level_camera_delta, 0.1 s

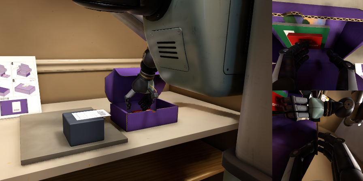R 107 104 978, -87 -2 -49, 25 -88 -41, 0, tips 0 -8 144, 23 9 147, 0 6 146, -23 4 145. L 5 249 880, -25 90 35, -87 -5 -48, 50, tips 0 34 145, 23 -31 146, 0 -33 146, -23 -33 147. Base. Camera 321, 0 20 98, 100 -2 0

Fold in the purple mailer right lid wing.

R497514506523500512500t500525485i500481490m500484492r500482490 L500508500499500502499t500500500i500483503m500500500r500500500 B500500500
